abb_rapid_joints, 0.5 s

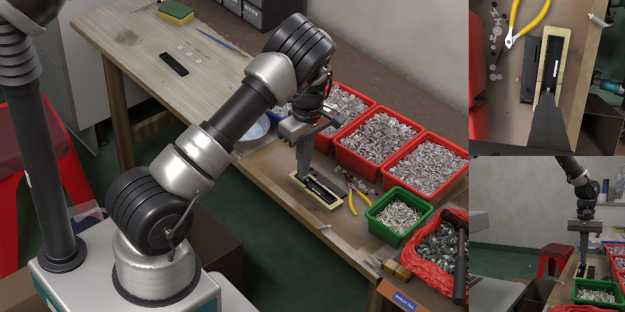R joints 4 56 31 93 -39 42 -44, 531 166 44, 0 0 -100, -100 0 0, 0. Torso joints 148. Camera -411 -783 1304, 45 58 -67, 78 -62 -1
MoveAbsJ [3.9,55.5,31.1,93.2,-39.0,42.5,-44.4], vmax, fine, tool0;
g_MoveTo 0.0;
Set_torso [147.7];

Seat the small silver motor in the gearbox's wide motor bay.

MoveAbsJ [3.1,57.7,29.9,92.4,-39.9,41.0,-43.9], vmax, fine, tool0;
g_MoveTo 0.4;
